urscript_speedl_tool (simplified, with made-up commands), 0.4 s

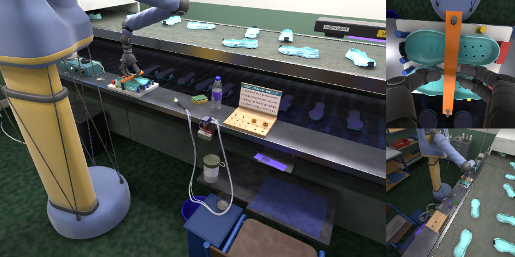R -440 730 1780, 2 100 -2, -85 3 52, 37, tips 0 -30 159, 15 29 161, -15 29 161. Base. Camera 1562, 0 55 83, 100 -1 0

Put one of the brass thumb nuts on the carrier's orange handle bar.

speedl(in_tool([-0.001, -0.004, -0.117, 0.00, 0.00, 0.00]), a=5)
rq_move(193)
set_thumb([0.000, 0.000, 0.000])
set_index([0.000, 0.000, 0.000])
set_middle([0.000, 0.000, 0.000])
set_base([0.000, 0.000, 0.000])
